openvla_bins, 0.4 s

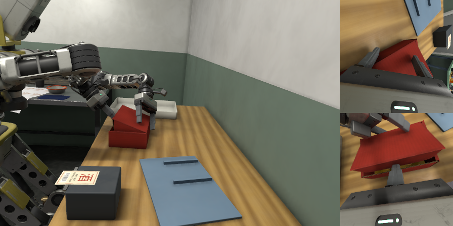R -234 18 1014, 65 73 21, -1 29 -96, 0. L -100 45 1008, 5 91 -40, -48 -33 -81, 89. Base. Camera 411, 7 -95 -29

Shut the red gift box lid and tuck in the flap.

127 129 128 128 128 128 0 128 129 129 128 128 128 205 128 128 128
